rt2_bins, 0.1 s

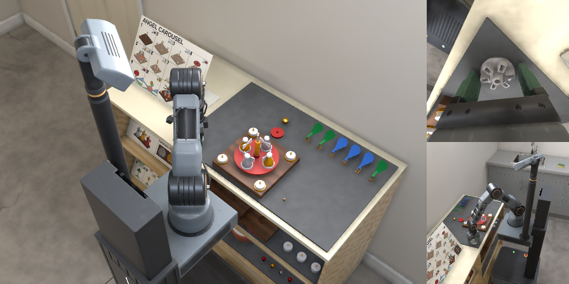R 363 283 26, -1 0 -100, 62 79 0, 74. Base. Camera -457 -639 1421, 46 46 -76, 69 -72 -2

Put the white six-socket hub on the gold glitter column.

0 128 128 128 128 128 128 112 128 128 128
